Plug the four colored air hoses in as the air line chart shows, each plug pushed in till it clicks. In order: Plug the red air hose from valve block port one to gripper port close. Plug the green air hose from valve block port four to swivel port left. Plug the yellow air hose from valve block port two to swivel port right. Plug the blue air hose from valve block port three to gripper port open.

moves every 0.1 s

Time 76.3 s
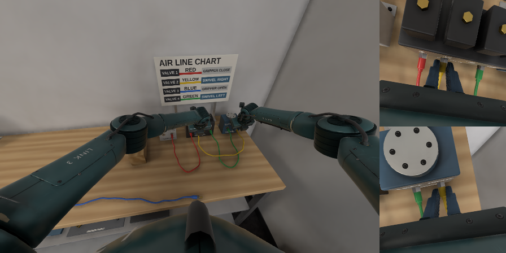C540 R567624396506589545598487514014e583549303 L508627386498589545599495514014e456556312

R499499499
hold
hold
R499499498500500501515 L498500498499499500515
R499499498500500501508 L498500497499499500508
L499499498500500501500
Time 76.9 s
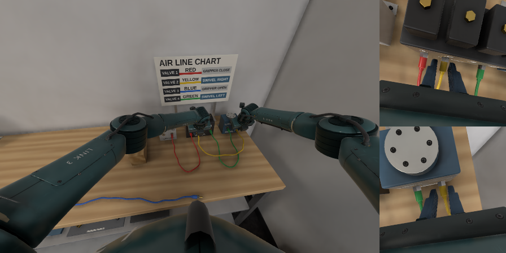C540 R567624396505589546598488514027e584550303 L508627386498590544599495515022e456556313

hold
L501501500500500500500
L500500500
R500497499 L500497499
R500492498 L500492498
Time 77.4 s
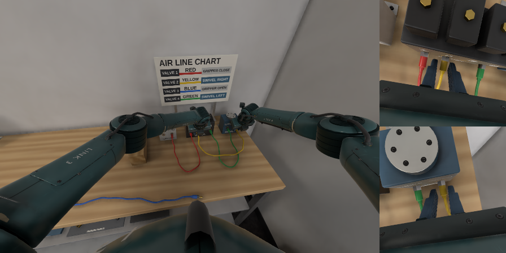C540 R567624396505589546598488514022e584549303 L508626386497589545599496514022e456555313

R499485495500500499506 L499485494500499500506
R498478491500502499500e511478497 L495477489
R494477487500505500500e512476495 L487478482500497500500
R489484482500509501500 L477484473500493500500
R485492479501511501500 L469491467499490500500
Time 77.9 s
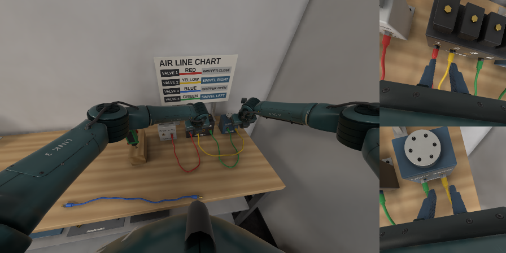C540 R564614390508588546599488506028e589540301 L502617378495589545598496520028e442548316

R484495478501513501500 L464495464499489500500
R483496477501514501500 L461497463499489501500
R483497476500515500500 L459498463499488501500
R482498476500515501500 L457498465499488501500
R482499476501514501500 L456499467499488501500
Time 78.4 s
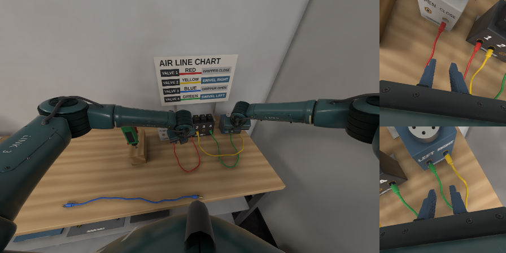C540 R555612377519588544597489480028e589535301 L481614358486590542592496540028e419543314

R482499476501514501500 L455499468499487501500
R482499476500515501500 L454499469499487500500
R481499475500515501500 L453500470499487500500
R481499475501515501500 L452500471499487501500
R482499475501515500500 L452500472499487501500
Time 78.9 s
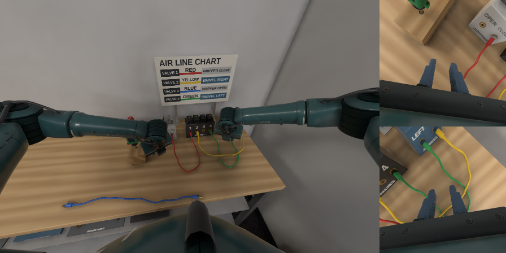C540 R545612364528588539588492454028e585533303 L456613342476590537580496560028e399542306

R482500475500515500500 L452500472499487501500
R481501474500515501500 L452500473499487501500
R480501474500515501500 L452501473499487501500
R480501474501515501500 L452501473499486501500
R480502473501515501500 L453501473500486500500
